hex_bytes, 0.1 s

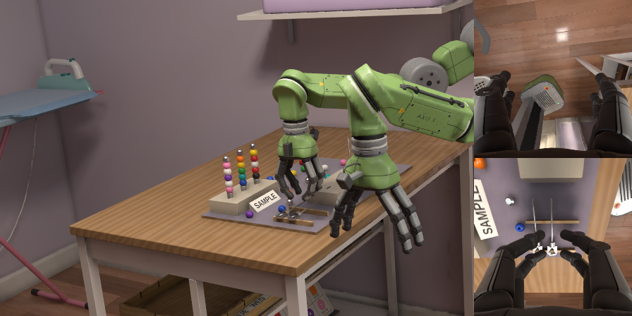R 91 604 1806, 0 100 1, 82 1 -57, 22, tips 18 -19 147, 18 19 146, -18 20 147, -18 -20 147. L 186 519 1282, 0 100 0, -73 0 69, 126, tips 18 74 147, 18 -74 147, -18 -74 147, -18 74 147. Base. Camera 676, -3 27 96, 99 11 0

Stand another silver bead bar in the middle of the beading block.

7F380081A7F67FF809D2E800800800800800800800800800800800800800800800800800800000800800800800800800800800800800800800800800800
